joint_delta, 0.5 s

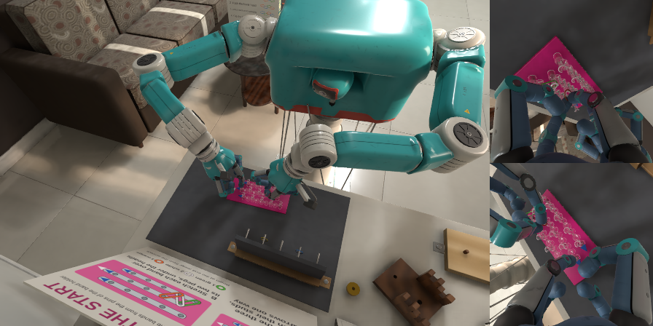R joints 65 68 -49 106 -74 72 -40, 475 -209 39, 3 52 -85, -3 -85 -52, 6, tips 0 0 123, 20 0 91, 0 19 91, -19 0 91. L joints 90 14 -61 74 -95 73 80, 477 -133 41, 3 -45 -89, 100 9 -1, 0, tips 0 3 121, 19 0 91, 0 -8 123, -19 0 91. Torso joints 292. Base. Camera 831 -58 649, -56 -21 -80, -27 96 -6

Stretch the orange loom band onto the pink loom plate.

R492490485495484497500499t500501500i500500500m500500500r500500500 L519513466572450484375500t500496497i500500500m500507496r500500500 T499 B500500500
